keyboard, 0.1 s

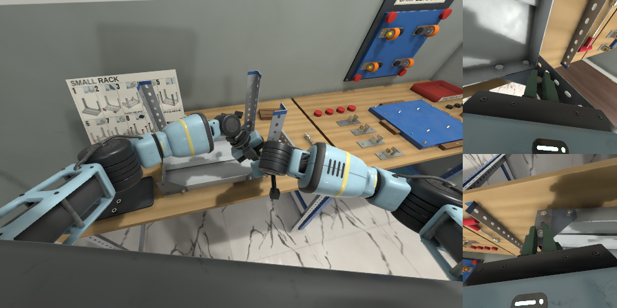R 130 498 361, 12 87 47, -95 24 -19, 12. L 119 496 394, 65 75 -11, 76 -63 18, 12. Base. Head 5 49. Camera 575, 0 75 66, 100 0 0

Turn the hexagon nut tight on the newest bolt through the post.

R> d1 f1 s1 k3 j11 x12 L> x12
